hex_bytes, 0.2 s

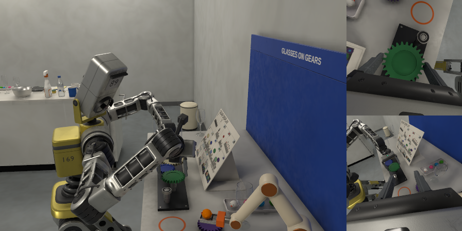R 24 428 930, 22 51 83, 97 -1 -25, 52. L -13 683 1233, 9 87 -49, -98 0 -17, 106. Base. Camera 769, -1 31 95, 100 2 0

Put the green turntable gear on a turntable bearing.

8008008008008008008757EA7F783580880D802207800800800
